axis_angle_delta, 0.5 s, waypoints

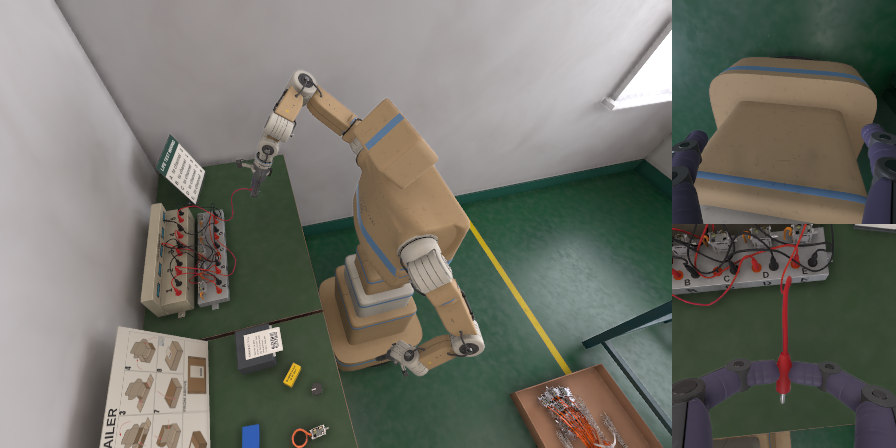R 471 -262 1016, 41 -4 -91, -13 -99 -1, 5, tips 0 -11 129, 0 10 129. L 26 314 501, -13 -23 -96, 99 7 -15, 126, tips 0 75 146, 0 -74 147. Base. Camera 390 600 1890, -17 -58 -80, -97 26 2

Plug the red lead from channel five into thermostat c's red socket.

right position: 6.5 4.2 3.5; rotation: -0.13 -0.99 0.02 21.2; gripper: 0.0; thumb: 0.0 1.3 -0.9; index: 0.0 -2.1 -1.4
left position: 0.0 0.0 0.0
base: 0.0 0.0 0.0
